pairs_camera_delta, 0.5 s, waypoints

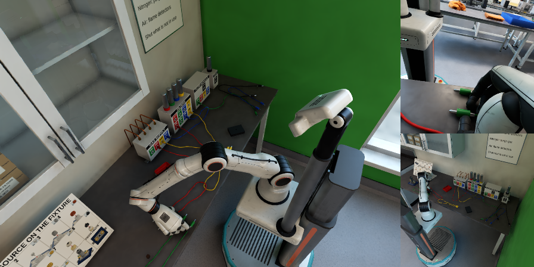R -88 456 1240, 34 42 84, 67 52 -53, 7, tips 26 46 153, 25 87 155, 9 62 103, -14 57 92, -30 55 83. Base. Camera 2049, -7 -67 -73

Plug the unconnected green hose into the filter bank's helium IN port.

position x=+1 y=+1 z=+1 rotation rx=-0.3 ry=+0.2 rz=-0.2 grip=-7 thumb thumb_x=+3 thumb_y=+35 thumb_z=-17 index index_x=+7 index_y=-32 index_z=-18 middle middle_x=+0 middle_y=+0 middle_z=-9 ring ring_x=+0 ring_y=+1 ring_z=-8 little little_x=+1 little_y=+1 little_z=-7 | base forward=+0 left=+0 turn_left=+0.0
